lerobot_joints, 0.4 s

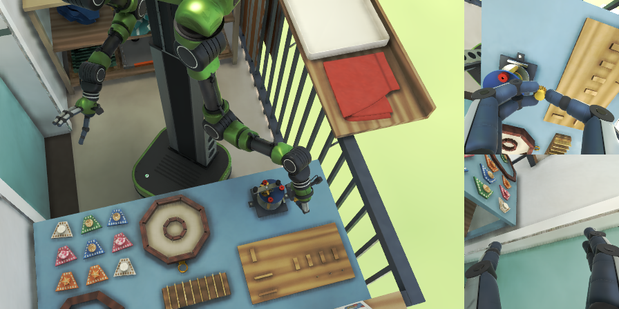R joints -10 -45 138 7 -49 12, 391 -169 226, 99 7 -15, 16 -26 95, 126, tips 0 -75 146, 12 74 147, -12 74 147. L joints 82 6 109 15 -80 157, 172 675 159, -3 -2 -100, 56 83 -3, 7, tips 0 13 129, 12 -12 130, -12 -11 131. Torso joints 756. Base. Camera 811 724 1674, -40 -20 -89, -51 86 3
{"right_j1.pos": -10.5, "right_j2.pos": -45.3, "right_j3.pos": 137.7, "right_j4.pos": 7.0, "right_j5.pos": -49.2, "right_j6.pos": 12.2, "right_grip.pos": 100, "right_thumb_x.pos": 0.0, "right_thumb_y.pos": -74.9, "right_thumb_z.pos": 145.6, "right_index_x.pos": 11.5, "right_index_y.pos": 73.7, "right_index_z.pos": 146.7, "right_middle_x.pos": -11.5, "right_middle_y.pos": 73.7, "right_middle_z.pos": 146.7, "left_j1.pos": 81.6, "left_j2.pos": 6.3, "left_j3.pos": 109.3, "left_j4.pos": 15.1, "left_j5.pos": -80.3, "left_j6.pos": 156.6, "left_grip.pos": 6, "left_thumb_x.pos": 0.0, "left_thumb_y.pos": 12.9, "left_thumb_z.pos": 128.5, "left_index_x.pos": 11.5, "left_index_y.pos": -12.2, "left_index_z.pos": 130.4, "left_middle_x.pos": -11.5, "left_middle_y.pos": -10.9, "left_middle_z.pos": 130.7, "t1.pos": 755.6, "forward.pos": 0.0, "left.pos": 0.0, "turn_left.pos": 0.0}

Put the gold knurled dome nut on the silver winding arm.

{"right_j1.pos": -10.4, "right_j2.pos": -45.3, "right_j3.pos": 137.7, "right_j4.pos": 7.2, "right_j5.pos": -49.2, "right_j6.pos": 12.0, "right_grip.pos": 100, "right_thumb_x.pos": 0.0, "right_thumb_y.pos": -74.8, "right_thumb_z.pos": 145.6, "right_index_x.pos": 11.5, "right_index_y.pos": 73.6, "right_index_z.pos": 146.8, "right_middle_x.pos": -11.5, "right_middle_y.pos": 73.6, "right_middle_z.pos": 146.8, "left_j1.pos": 78.9, "left_j2.pos": -5.7, "left_j3.pos": 128.5, "left_j4.pos": 18.9, "left_j5.pos": -90.8, "left_j6.pos": 152.5, "left_grip.pos": 0, "left_thumb_x.pos": 0.0, "left_thumb_y.pos": 9.8, "left_thumb_z.pos": 127.2, "left_index_x.pos": 11.5, "left_index_y.pos": -10.1, "left_index_z.pos": 129.1, "left_middle_x.pos": -11.5, "left_middle_y.pos": -8.8, "left_middle_z.pos": 129.2, "t1.pos": 755.6, "forward.pos": 0.0, "left.pos": 0.0, "turn_left.pos": 0.0}
